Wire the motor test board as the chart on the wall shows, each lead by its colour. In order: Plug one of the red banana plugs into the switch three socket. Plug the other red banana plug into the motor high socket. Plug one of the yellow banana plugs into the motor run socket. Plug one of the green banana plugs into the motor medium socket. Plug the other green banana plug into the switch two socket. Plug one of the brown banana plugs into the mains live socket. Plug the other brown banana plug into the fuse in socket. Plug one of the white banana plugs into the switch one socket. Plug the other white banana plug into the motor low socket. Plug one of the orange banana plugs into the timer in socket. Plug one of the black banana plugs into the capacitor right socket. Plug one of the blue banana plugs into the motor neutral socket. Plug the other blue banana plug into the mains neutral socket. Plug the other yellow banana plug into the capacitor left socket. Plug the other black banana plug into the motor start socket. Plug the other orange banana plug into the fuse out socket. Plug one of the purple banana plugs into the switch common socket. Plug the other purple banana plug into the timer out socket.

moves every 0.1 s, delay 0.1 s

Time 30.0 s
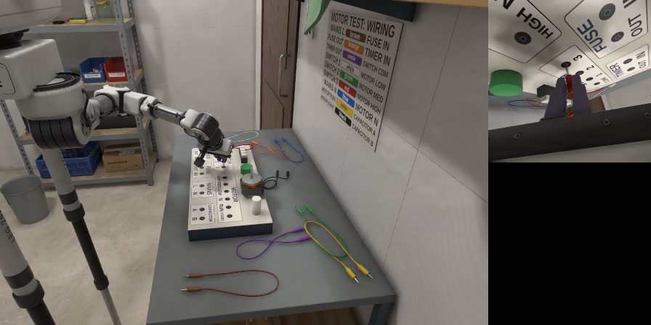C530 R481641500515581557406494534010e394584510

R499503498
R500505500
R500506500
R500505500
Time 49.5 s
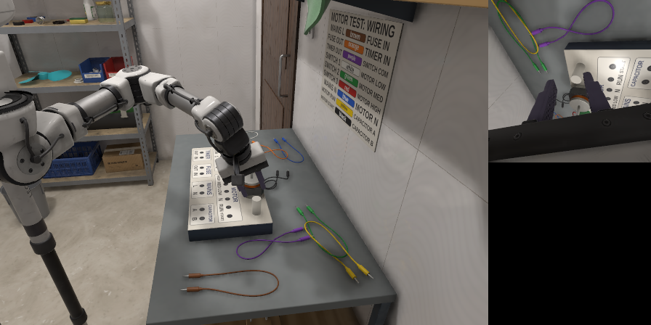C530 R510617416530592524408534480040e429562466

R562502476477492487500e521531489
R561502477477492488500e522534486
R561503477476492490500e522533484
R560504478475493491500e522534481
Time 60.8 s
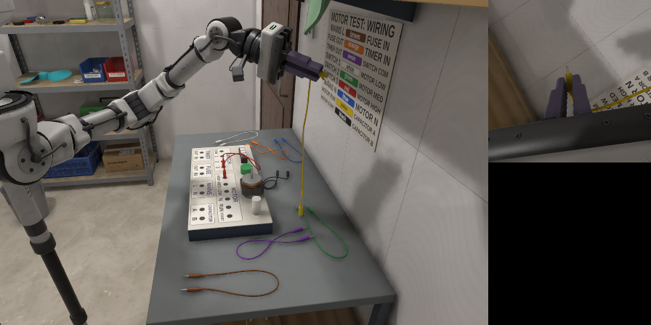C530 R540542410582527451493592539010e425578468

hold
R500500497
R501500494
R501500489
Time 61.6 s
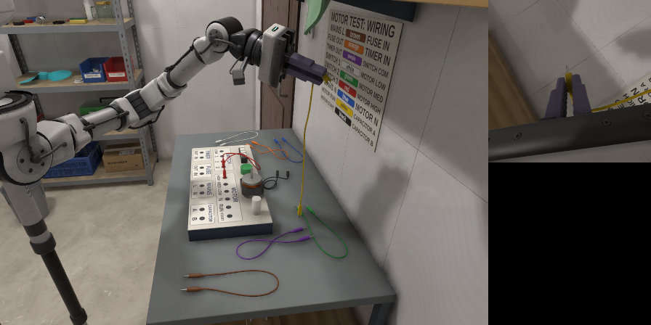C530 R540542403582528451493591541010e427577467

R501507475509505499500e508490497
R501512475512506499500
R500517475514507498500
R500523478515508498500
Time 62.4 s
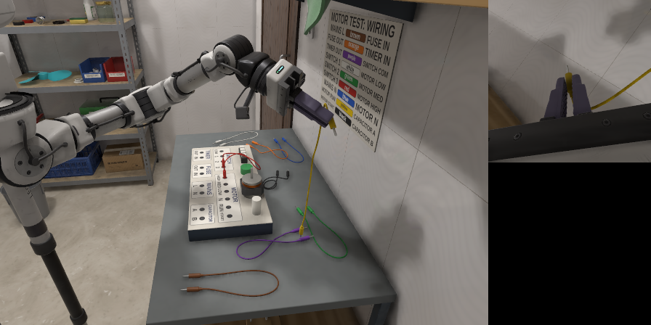C530 R540559385574543448508571570010e433574464

R496541507514509498500
R495540517514510499500
R494539526514510499500e484514506
R493539535513511498500e480515507
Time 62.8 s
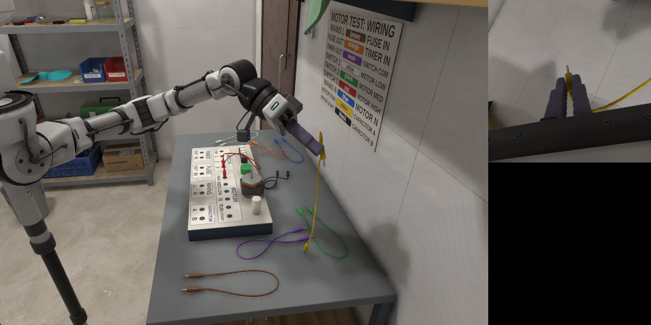C530 R538577389568552448521554581010e430581465

R492538542513511498500
R490539547513511499500
R489538549513511499500e479516504
R486537548513512498500e477514504
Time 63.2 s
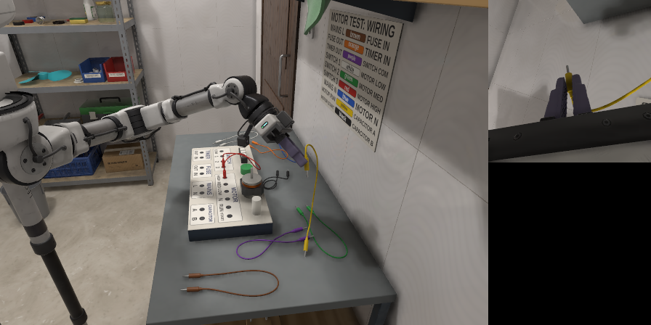C530 R535593408561560447536538585010e421588468

R481535545513513498500e476512504
R474531540513513498500e475511504
R466527536513514498500e472509504
R456523530513515498500e466507504
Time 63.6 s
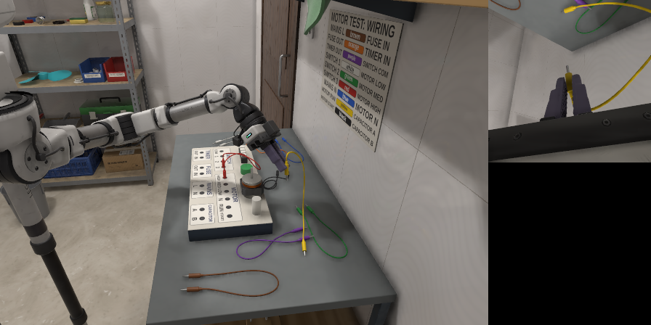C530 R526607426553567448553521582010e411594470

R449520526513516499500e462507503
R447520522513516499500e461508501
R448522520511516499500e461508499
R454526517509513499500e462508497
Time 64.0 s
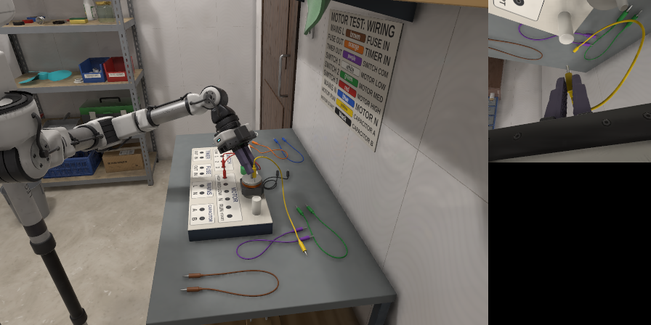C530 R504616437544575450571504570010e395598471

R461531514506509500500
R472534510504506500500
R481534506
R489529503
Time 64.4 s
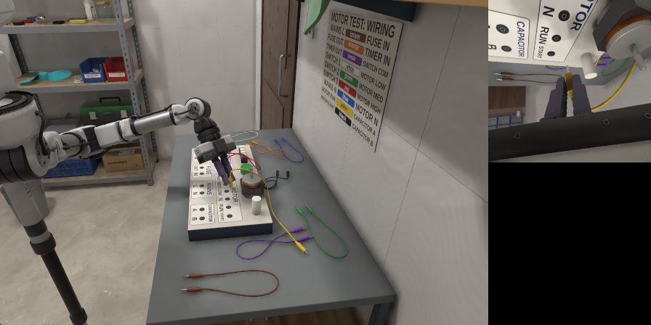C530 R490629442539578451580498560010e380604468

R494522502e492508495
R497514501
R499508501
hold
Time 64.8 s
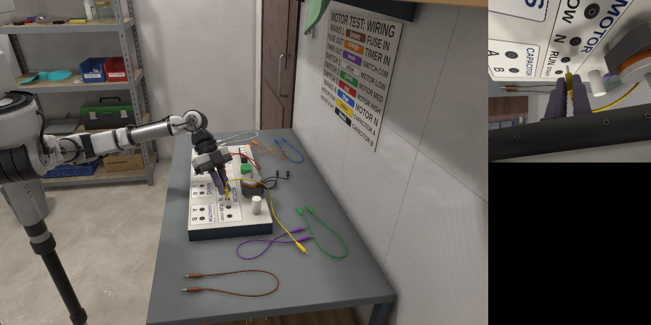C530 R487638443539578451580498560010e376609466

hold
hold
hold
hold
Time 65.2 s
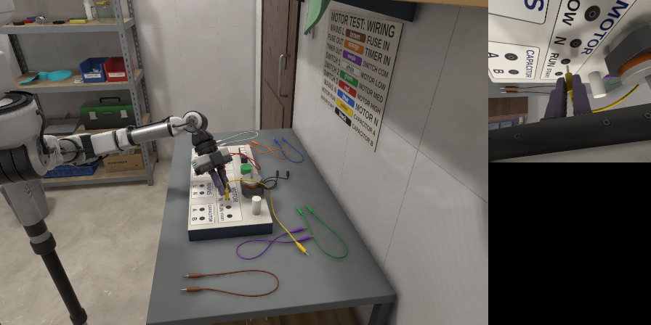C530 R487638443539578451580499560010e376609466

R500499500
hold
hold
hold
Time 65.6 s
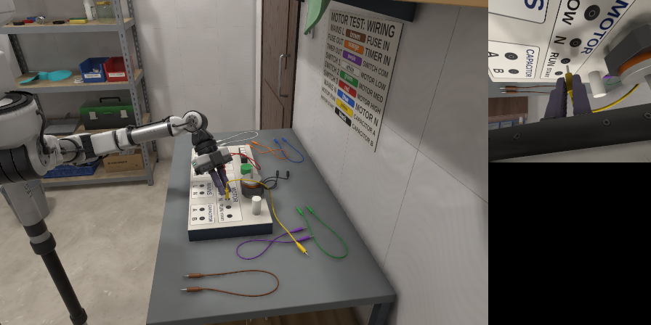C530 R487638443539578451580498560010e376609466

hold
hold
hold
hold
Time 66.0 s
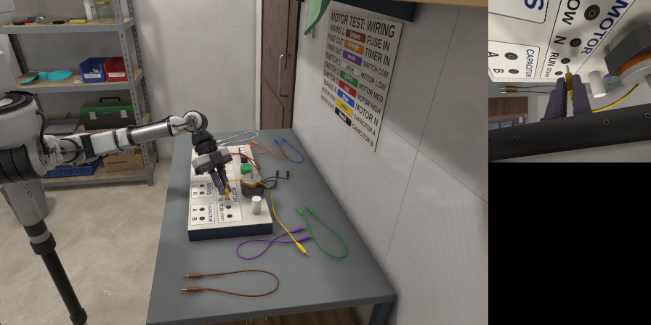C530 R487638443539578451580499560010e376609466

hold
hold
hold
hold
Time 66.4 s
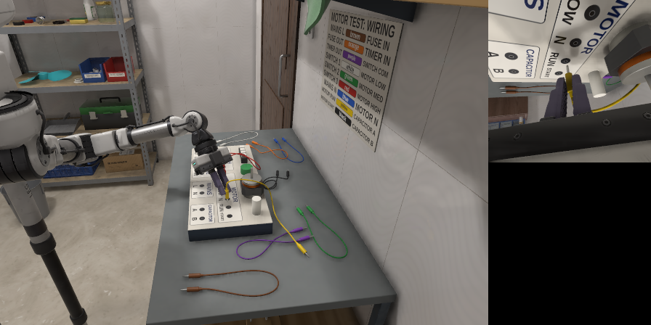C530 R487638443539578451580499560010e376609466

hold
hold
hold
hold
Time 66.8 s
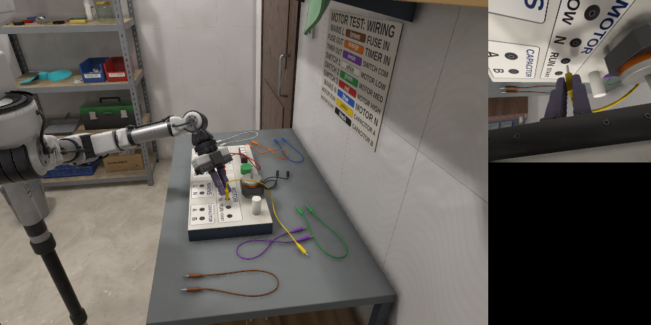C530 R487638443539578451580499560010e376609466

hold
hold
hold
hold
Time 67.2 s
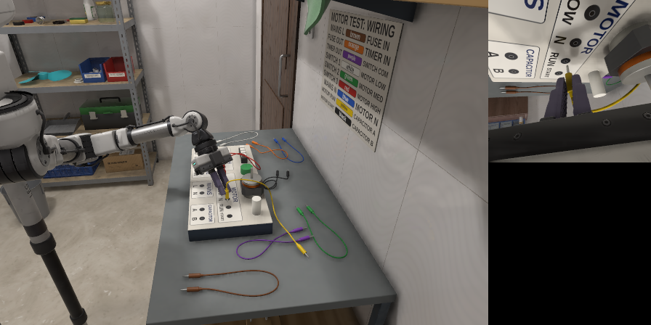C530 R487638443539578451580499560010e376609466

R501503497
R502505495501500501500
R502507495
R501508497500500501500
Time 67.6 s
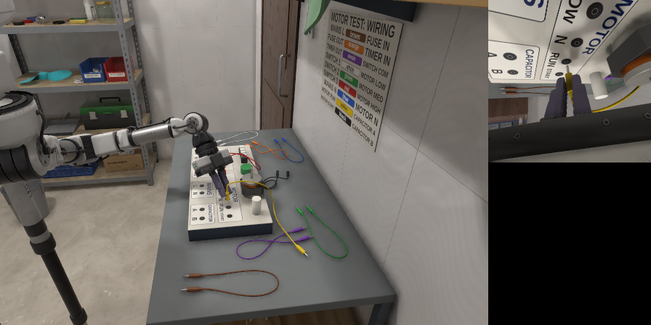C530 R488639442538579452580499560010e377609466

R501509499
R501509500
R500510500
R500513500
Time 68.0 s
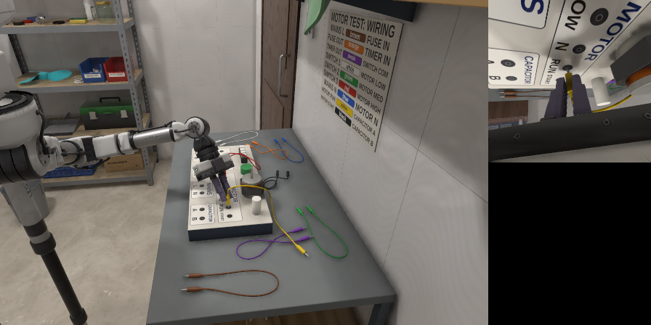C530 R488642441538579451580499560010e377611465

R500514500
R500514500
R500513500
R500510500
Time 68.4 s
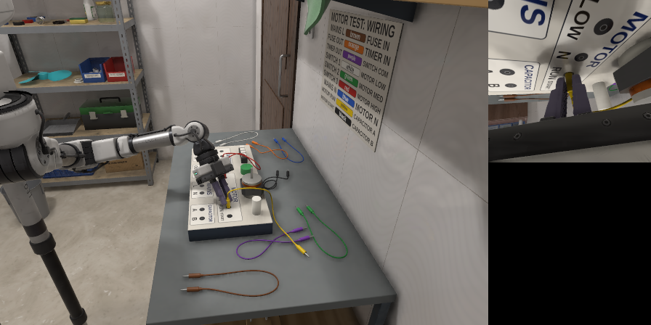C530 R488645441539578451580499560010e377613464

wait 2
R500506500
R500502500
R500501500
R500499500
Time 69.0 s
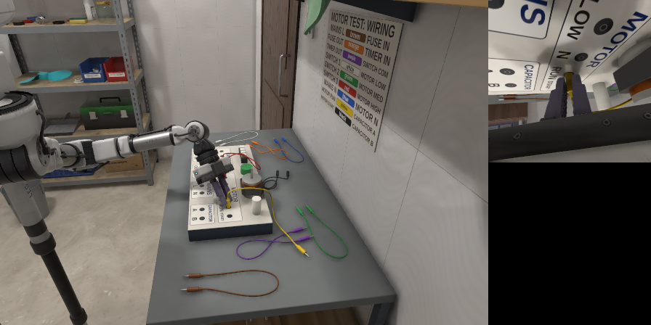C530 R488645441538578451580499561010e377613464

hold
hold
R500499500500500500510
hold
hold
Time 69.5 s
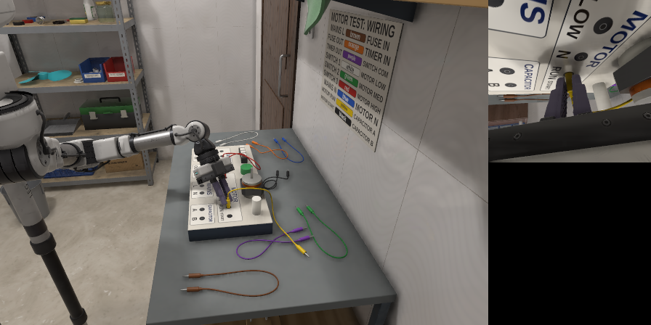C530 R488645441537579451580500560010e377613464

hold
R499498502
R497494504e497494503
R493487508
